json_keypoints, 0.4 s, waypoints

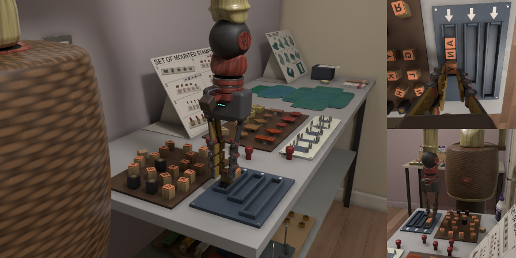R 487 -133 51, 0 0 -100, 4 -100 0, 19. Camera -181 -488 395, 79 52 -32, 55 -84 1
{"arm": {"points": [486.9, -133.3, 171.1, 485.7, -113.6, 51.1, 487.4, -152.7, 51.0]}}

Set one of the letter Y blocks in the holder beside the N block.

{"arm": {"points": [489.5, -133.8, 162.3, 488.5, -117.8, 42.4, 489.8, -149.2, 42.3]}}
